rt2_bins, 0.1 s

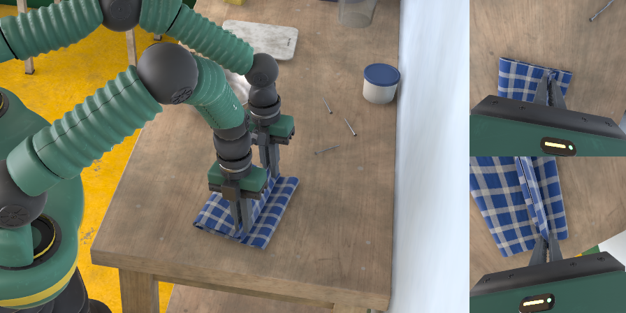R 514 -132 38, 10 -12 -99, 66 -73 15, 8. L 643 -3 39, 10 -11 -99, 66 -73 15, 7. Camera -21 -1146 1206, 34 68 -65, 91 -42 4

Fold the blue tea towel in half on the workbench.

0 128 128 128 128 128 128 238 128 129 128 128 128 128 245
